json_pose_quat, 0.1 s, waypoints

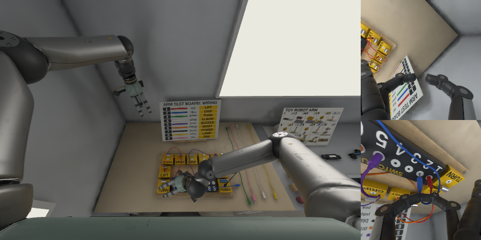R 328 14 84, 36 31 -88, -61 79 3, 0, tips 0 -8 130, 23 103 128, 0 4 132, -23 103 128. L 658 239 340, 0 -1 -100, 82 57 0, 16, tips 0 18 129, 23 -103 129, 0 -16 131, -23 -103 129. Base. Head 0 49. Camera 134 1 803, 66 0 -75, 0 -100 0
{"right": {"position": [0.328, 0.014, 0.084], "rotation": [0.228, -0.310, 0.918, 0.094], "gripper": 0.000, "thumb": [0.000, -0.008, 0.130], "index": [0.023, 0.103, 0.128], "middle": [0.000, 0.004, 0.132], "ring": [-0.023, 0.103, 0.128]}, "left": {"position": [0.658, 0.239, 0.340], "rotation": [0.004, 0.463, 0.886, -0.003], "gripper": 0.016, "thumb": [0.000, 0.018, 0.129], "index": [0.023, -0.103, 0.129], "middle": [0.000, -0.016, 0.131], "ring": [-0.023, -0.103, 0.129]}, "base": [0.000, 0.000, 0.000], "head": [0.001, 0.851]}

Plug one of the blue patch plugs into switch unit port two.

{"right": {"position": [0.325, 0.012, 0.083], "thumb": [0.000, 0.009, 0.117], "index": [0.023, 0.103, 0.129], "middle": [0.000, -0.022, 0.109], "ring": [-0.023, 0.103, 0.129]}, "left": {"rotation": [0.005, 0.459, 0.889, -0.002], "gripper": 0.017, "middle": [0.000, -0.017, 0.130], "ring": [-0.023, -0.104, 0.128]}, "head": [0.004, 0.851]}
